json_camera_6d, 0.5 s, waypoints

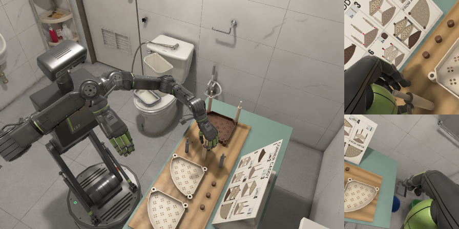R -187 93 1047, -1 66 75, 72 52 -46, 96, tips 15 -12 123, 21 106 124, 4 106 125, -13 107 122, -28 104 102. L 169 152 1458, -1 67 75, -65 -57 50, 28, tips 15 -25 125, 21 -68 126, 4 -69 126, -12 -69 122, -28 -70 109. Base. Camera 1338, 0 -66 -75
{"right": {"position": [-0.187, 0.093, 1.047], "rotation": [0.696, -0.535, 0.479, 0.718, 0.525, -0.457], "gripper": 0.096, "thumb": [0.015, -0.012, 0.123], "index": [0.021, 0.106, 0.124], "middle": [0.004, 0.106, 0.125], "ring": [-0.013, 0.107, 0.122], "little": [-0.028, 0.104, 0.102]}, "left": {"position": [0.169, 0.152, 1.458], "rotation": [-0.761, 0.479, -0.437, -0.649, -0.571, 0.503], "gripper": 0.028, "thumb": [0.015, -0.025, 0.125], "index": [0.021, -0.068, 0.126], "middle": [0.004, -0.069, 0.126], "ring": [-0.012, -0.069, 0.122], "little": [-0.028, -0.070, 0.109]}, "base": [0.000, 0.000, 0.000]}

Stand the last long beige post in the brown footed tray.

{"right": {"position": [-0.187, 0.093, 1.046], "rotation": [0.695, -0.536, 0.479, 0.719, 0.524, -0.457], "gripper": 0.096, "thumb": [0.015, -0.012, 0.123], "index": [0.021, 0.106, 0.124], "middle": [0.004, 0.106, 0.125], "ring": [-0.013, 0.107, 0.122], "little": [-0.028, 0.104, 0.102]}, "left": {"position": [0.169, 0.170, 1.479], "rotation": [-0.761, 0.480, -0.437, -0.649, -0.570, 0.504], "gripper": 0.000, "thumb": [0.015, -0.033, 0.125], "index": [0.021, -0.058, 0.126], "middle": [0.004, -0.058, 0.126], "ring": [-0.013, -0.057, 0.122], "little": [-0.028, -0.061, 0.109]}, "base": [0.000, 0.000, 0.000]}
